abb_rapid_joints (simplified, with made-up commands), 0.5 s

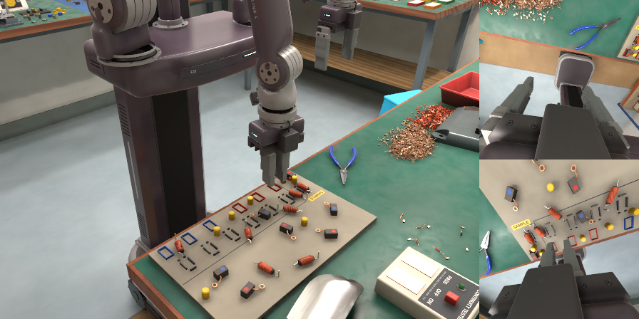R joints -17 32 30 105 1 13 26, 384 -90 62, 0 1 -100, -18 -98 -1, 19. L joints 7 3 15 139 0 24 -7, 288 216 202, -1 0 -100, 0 -100 0, 94. Torso joints 686. Base. Camera 819 -596 526, -61 58 -54, 69 72 -1
T_ROB_R: MoveAbsJ [-16.7,31.5,29.7,105.1,1.4,13.5,25.9], v10, fine, tool0;
T_ROB_R: g_MoveTo 19.0;
T_ROB_L: MoveAbsJ [6.8,2.8,14.6,138.5,0.4,24.4,-7.3], v10, fine, tool0;
T_ROB_L: g_MoveTo 94.0;
Set_torso [685.8];
Set_base [0.0,0.0,0.0];

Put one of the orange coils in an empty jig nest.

T_ROB_R: MoveAbsJ [1.4,35.7,27.6,99.2,-0.5,17.5,30.9], v300, fine, tool0;
T_ROB_L: MoveAbsJ [6.9,2.8,14.6,138.6,0.4,24.3,-7.2], v10, fine, tool0;
Set_base [-0.2,-0.2,0.0];
